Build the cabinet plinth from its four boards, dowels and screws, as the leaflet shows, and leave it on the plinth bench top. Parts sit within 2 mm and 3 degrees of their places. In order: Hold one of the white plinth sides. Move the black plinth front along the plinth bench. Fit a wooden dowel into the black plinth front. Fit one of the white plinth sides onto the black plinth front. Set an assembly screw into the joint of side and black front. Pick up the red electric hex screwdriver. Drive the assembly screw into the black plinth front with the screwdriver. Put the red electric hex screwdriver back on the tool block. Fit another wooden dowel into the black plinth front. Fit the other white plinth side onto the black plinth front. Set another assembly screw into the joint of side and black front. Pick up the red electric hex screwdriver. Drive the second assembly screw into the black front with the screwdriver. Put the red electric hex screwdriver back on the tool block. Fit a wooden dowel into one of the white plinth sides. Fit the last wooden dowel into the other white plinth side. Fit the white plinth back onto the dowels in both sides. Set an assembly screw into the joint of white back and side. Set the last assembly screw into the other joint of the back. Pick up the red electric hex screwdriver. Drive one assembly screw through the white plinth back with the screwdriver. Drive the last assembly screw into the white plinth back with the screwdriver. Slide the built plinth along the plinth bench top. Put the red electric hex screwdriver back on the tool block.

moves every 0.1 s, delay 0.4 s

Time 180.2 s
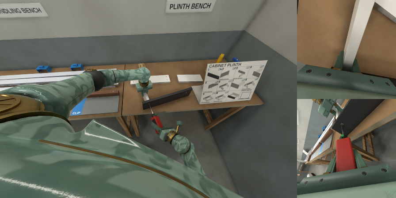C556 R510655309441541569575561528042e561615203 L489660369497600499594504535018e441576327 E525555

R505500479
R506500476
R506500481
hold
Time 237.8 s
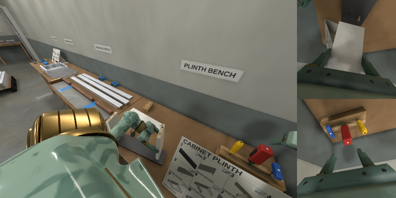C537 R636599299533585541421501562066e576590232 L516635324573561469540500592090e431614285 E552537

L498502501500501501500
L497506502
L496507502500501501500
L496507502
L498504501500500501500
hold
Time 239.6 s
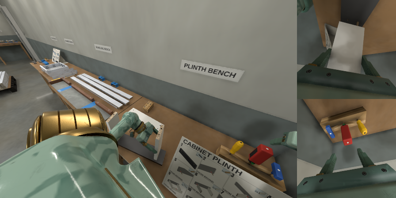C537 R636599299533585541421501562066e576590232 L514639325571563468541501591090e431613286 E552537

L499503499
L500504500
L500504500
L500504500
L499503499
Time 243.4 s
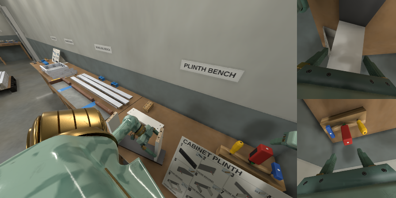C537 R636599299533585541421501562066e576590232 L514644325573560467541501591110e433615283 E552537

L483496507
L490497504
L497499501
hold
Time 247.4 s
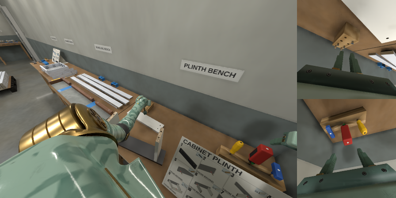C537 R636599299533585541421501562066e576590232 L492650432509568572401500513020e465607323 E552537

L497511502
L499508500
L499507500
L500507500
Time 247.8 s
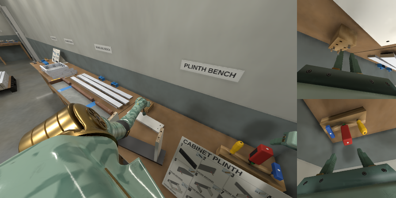C537 R636599299533585541421501562066e576590232 L489657435508569572401498513020e465604327 E552537

L500504500
hold
hold
L499499498
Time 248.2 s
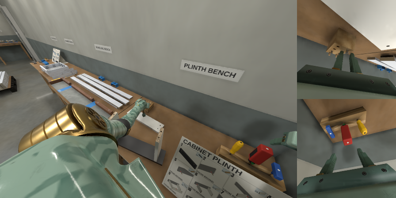C537 R636599299533585541421501562066e576590232 L489661435508569572401498513020e466603328 E552537

L499498498
hold
hold
hold
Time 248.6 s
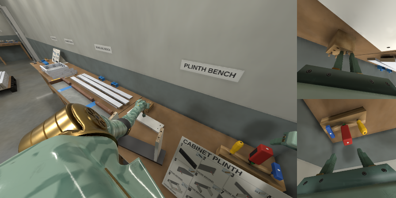C537 R636599299533585541421501562066e576590232 L489661435508569572401498513020e466603328 E552537

L500499499500500500480
hold
L500500500
L500500500
L500496500
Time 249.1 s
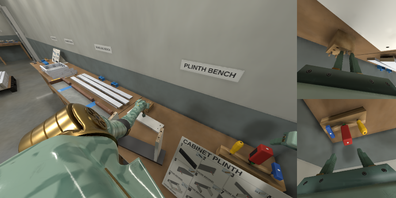C537 R636599299533585541421501562066e576590232 L489661434508569572401498513020e466603327 E552537

L500489500
L500484500
L500483499
L500483499
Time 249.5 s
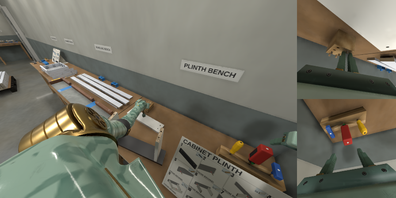C537 R636599299533585541421501562066e576590232 L489660434508569572401498513008e466603327 E552537

L500483500
L500483500
L500483500
L500487500
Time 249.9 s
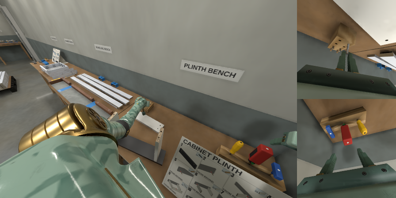C537 R636599299533585541421501562066e576590232 L489654434508569572401498513008e465604326 E552537

hold
hold
L499499500
hold
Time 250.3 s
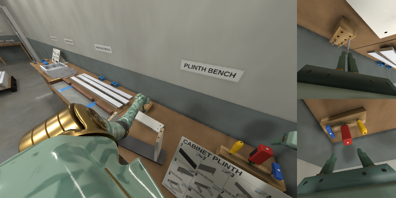C537 R636599299533585541421501562066e576590232 L489647435508569572401498513008e464605325 E552537

R504499497501499498500 L500491499502502500500
R510499493503498496500 L501476500505506499500
R516499487503498496500 L501461500507509498500
R521499483 L501451500508511497500
R521499483499500501500 L502446500509513497500
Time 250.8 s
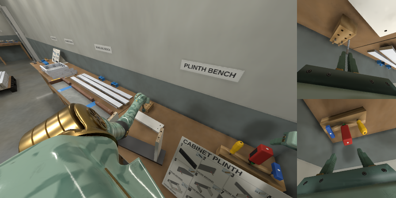C537 R636599299534585541421501561066e576590231 L489646435508568572401498513008e463605325 E552537

R517500486497502504500 L502446500508514498500
R511500490498502504500 L502445500506513499500
R505499495499501502500 L501445500504513499500
R501500498 L499450500502513499500
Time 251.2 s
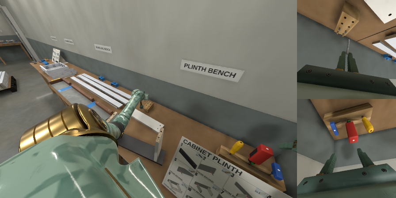C537 R644599294536582544420503560066e581591227 L490628435521560577404499527008e454605325 E552537

L497459501500512499500
L497485502499510500500
L498522501498509501500
L499543500497507501500
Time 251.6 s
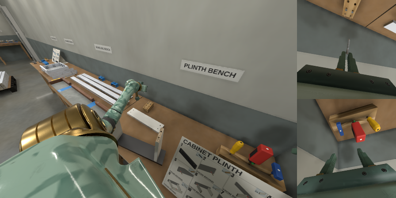C537 R648599290533585541421501561066e583589227 L491608435535554577410498543008e446600328 E552537

L499545500497504501500e506509494
L500531499498502501500
L500513499
hold
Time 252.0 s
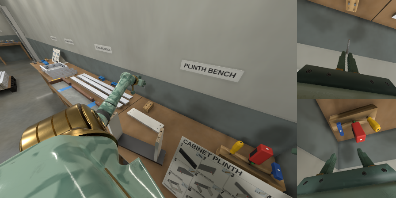C537 R648599290533585541421501561066e583589227 L490605435548555568419499558008e441594332 E552537

hold
hold
hold
hold
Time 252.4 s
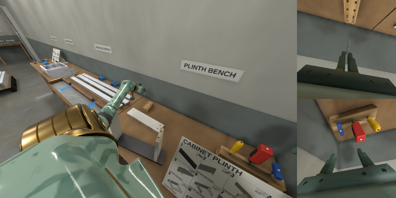C537 R648599290533585541421501561066e583589227 L490616435550557565421500561008e442596331 E552537

R501500499
hold
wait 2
B499500503
L500499499 B497502510
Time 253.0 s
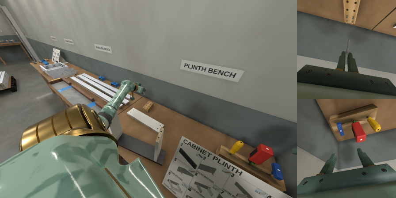C537 R648599290533585541421501561066e583589227 L490616435550557565421500561008e442596331 E552537

B494504521
B490506533
B487507544
L498499500 B484508553
B482509561
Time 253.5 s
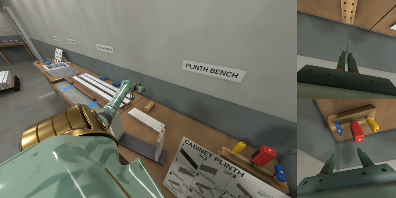C537 R648599290533585541421501561066e582589227 L490615435549557565420499561008e442596331 E552537

B480511568
B478512572
B477512576
B477512577
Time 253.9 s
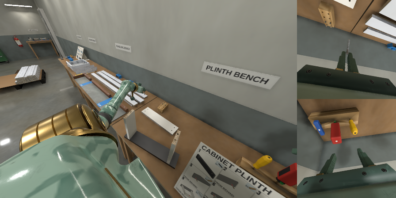C537 R648599290533585541421501561066e584589225 L490616435550557565421500561008e446596332 E552537

B476512578
B477511576
B478511573
B480511567
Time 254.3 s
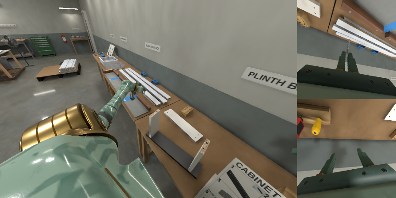C537 R648599290533585541421501561066e585589224 L490616435550557565421500561008e447596332 E552537

B482510559
B485508552
B487507543
B490505532
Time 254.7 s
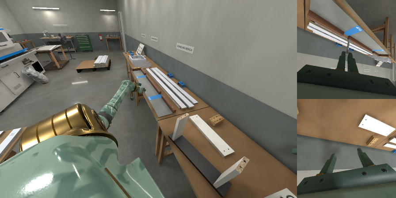C537 R648599290533585541421501561066e583589227 L490615435550557565421500561008e443596331 E552537

B494503520
B498502510
hold
hold
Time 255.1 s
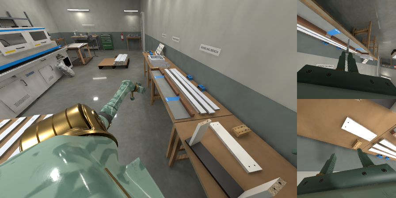C537 R648599290533585541421501561066e583589227 L490615435550557565421500561008e443596331 E552537

hold
hold
hold
hold
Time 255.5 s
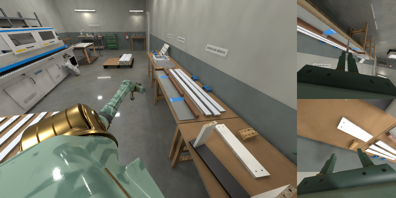C537 R648599290533585541421501561066e583589227 L490616435550557565421500561008e442596331 E552537

hold
E489502
E465507
E433513
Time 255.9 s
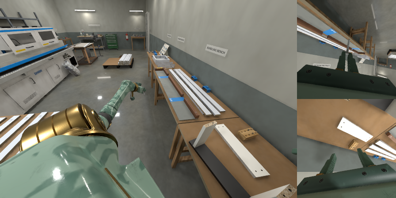C537 R648599290533585541421501561066e583589227 L490615435550557565421500561008e442596331 E552537

E401519
E375524
E358528
E351529
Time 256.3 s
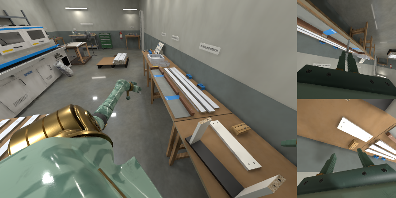C538 R643599302530585544416501555066e583588234 L474615434544557569416500554008e435596326 E548538

E355528
E370525
E395521
E428514
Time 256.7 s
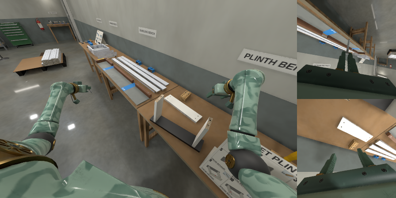C545 R574596373499585553400501496066e565586282 L359613381496557582400500495008e390593271 E512545

hold
hold
hold
hold
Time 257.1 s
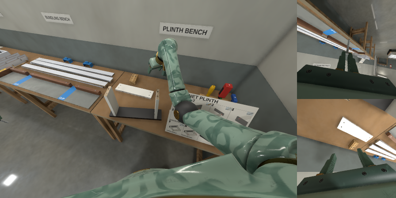C550 R497594392474585546414501449066e532584308 L304611297457557570414500448008e384591215 E484550

hold
hold
hold
R494503491503497492500
R487507482506494483500
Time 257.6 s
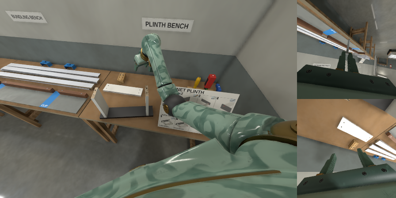C551 R488594391471585544417501444066e528584309 L301611286453557567418500443008e385591208 E480551

R481509475508493476500
R478510472509492473500
R478511471509491472500
R478510471509490472497
R478510471509490472500
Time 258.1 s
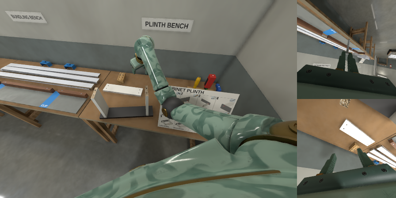C551 R484596386483586548422518440066e526585307 L301611286453557567418500443008e385591208 E480551

R479510470509491472500
R480510470509491472500
R482510472509491474500e488499489
R489506483505495484500e495497499
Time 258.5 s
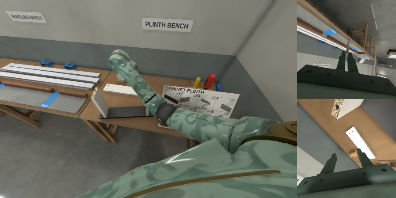C551 R473601372515578561452560436063e518588299 L301611286453557567418500443008e385591208 E480551

R497502494501498495500e502495509
Re506494514
R499501497501499498497e505492512
R494507485504496487500e496496500
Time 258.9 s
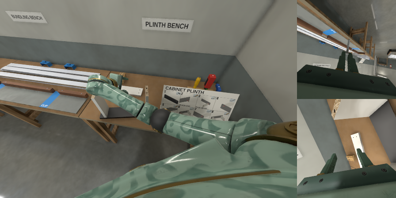C551 R466605362531561572483579441063e514588295 L301611286453557567418500443008e386591208 E480551

R492514474507493477500e489503487
R496518470509491472500e492510482
R505521472510491472496
R515523476509491472500
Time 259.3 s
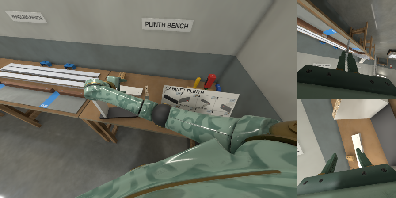C551 R465606360533558574489581442060e515586299 L301611286453557567418500443008e385591208 E480551

R522523481509491472500
R527522485509491472500
R529521487509491472497
R530520489510491472500
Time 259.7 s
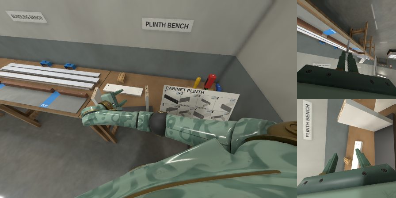C551 R466616346542527587536583457056e514592291 L301611286453557567418500443008e386591208 E480551

R531520490510491472500
R531520491509491472500
R530520492509491472500e533511500
R530520492510491472500e532509499
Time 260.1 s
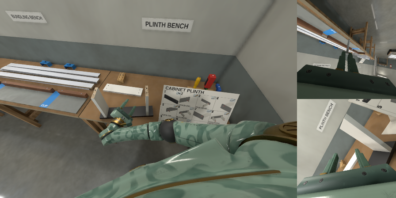C551 R476624341535501594569567473053e523599289 L301611286453557567418500443008e385591208 E480551

R529520491510491473500e530507499
R525518492508492476500e525505500
R520515494506494481500
R511508496504497489500
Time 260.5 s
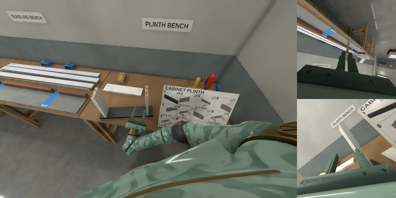C551 R489633337516476596594533493053e538605290 L301611286453557567418500443008e385591208 E480551

hold
hold
hold
hold
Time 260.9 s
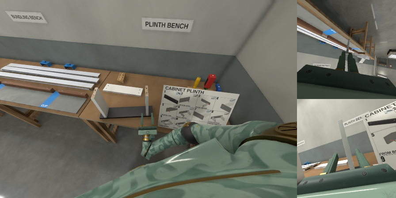C551 R499640333495463593600501506053e549607290 L301611286453557567418500443008e385591208 E480551

R500499502
R499497511500499500500
R498494520
R498491525500499500500
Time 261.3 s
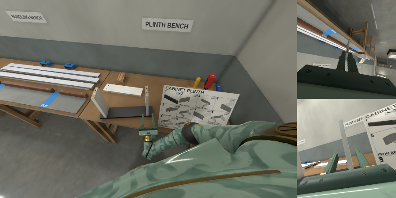C551 R499640333495462592600500506053e549607290 L301611286453557567418500443008e385591208 E480551

R498491525
R499490524
R499489524
R498489524
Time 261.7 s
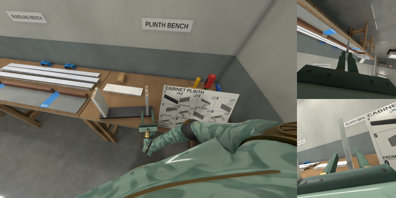C551 R499639339494462592600500507053e549605292 L301611286453557567418500443008e385591208 E480551

R498491522
R499494513e497492509
hold
R500499500
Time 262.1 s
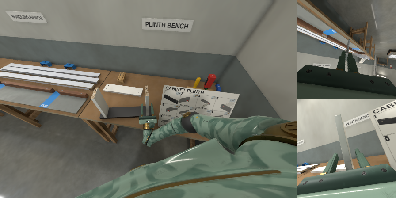C551 R498634351493462592600500507053e548600300 L301611286453557567418500443008e385591208 E480551

hold
R500500500500500500460
R500500500500500500460
R501500499500500500460
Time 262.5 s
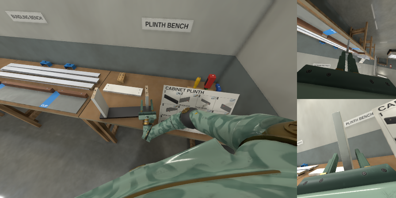C551 R497632355493462592600500507053e548598303 L301611286453557567418500443008e385591208 E480551

R500500499500500500482
hold
hold
hold
hold
